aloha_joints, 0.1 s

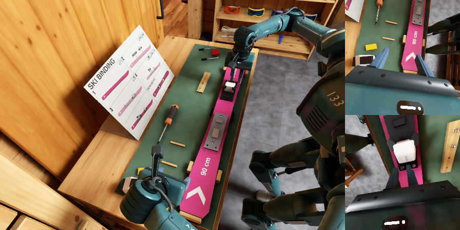R joints 74 60 -71 122 -94 98 -31, 382 -243 76, 0 0 -100, 100 0 0, 22. L joints 90 69 -81 86 -54 88 -73, 463 318 169, -2 -61 -79, -100 4 0, 72. Torso joints 359. Base. Camera 338 536 745, 28 -57 -77, -93 -36 -7
[1.565, 1.209, -1.409, 1.502, -0.945, 1.542, -1.276, 0.66, 1.288, 1.053, -1.243, 2.123, -1.645, 1.713, -0.533, 0.20, 0.359, 0.000, 0.000, 0.000]

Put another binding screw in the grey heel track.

[1.565, 1.209, -1.409, 1.501, -0.945, 1.542, -1.276, 0.65, 1.355, 1.002, -1.206, 2.060, -1.586, 1.786, -0.539, 0.20, 0.359, 0.000, 0.000, 0.000]
